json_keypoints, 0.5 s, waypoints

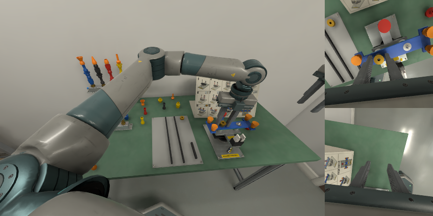R 773 -396 241, 0 0 -100, -86 -51 0, 50. L 582 -74 154, 0 0 -100, 31 -95 0, 37. Base. Head 26 42. Camera 132 35 578, 66 33 -67, 44 -90 0
{"right": {"points": [773.0, -395.7, 360.6, 803.4, -377.7, 240.7, 742.8, -413.6, 240.6]}, "left": {"points": [582.6, -73.7, 274.3, 591.2, -101.0, 154.3, 573.8, -46.8, 154.2]}, "base": [0.0, 0.0, 0.000], "head": [0.453, 0.733]}

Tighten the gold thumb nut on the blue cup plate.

{"right": {"points": [772.9, -395.6, 360.6, 803.4, -377.5, 240.6, 742.8, -413.5, 240.5]}, "left": {"points": [582.3, -73.7, 274.2, 604.1, -76.0, 154.2, 560.5, -71.6, 154.2]}}
